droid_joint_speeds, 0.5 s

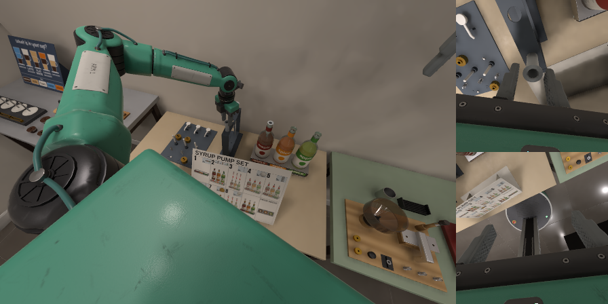R joints 136 33 -102 100 -50 98 -115, 485 -125 710, 0 0 -100, 0 -100 0, 110. L joints 98 58 -119 98 92 -67 23, 581 377 282, 0 -1 -100, -28 -96 1, 37. Torso joints 771. Base. Head 35 54. Camera 115 43 831, 47 33 -82, 57 -82 0

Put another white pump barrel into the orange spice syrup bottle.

[0.00, 0.00, 0.00, 0.00, 0.00, 0.00, 0.00, 0.00, 0.03, 0.01, 0.02, 0.01, 0.01, -0.04, 0.00, 1.00, 0.000, 0.000, 0.000, 0.000, 0.00, 0.00]
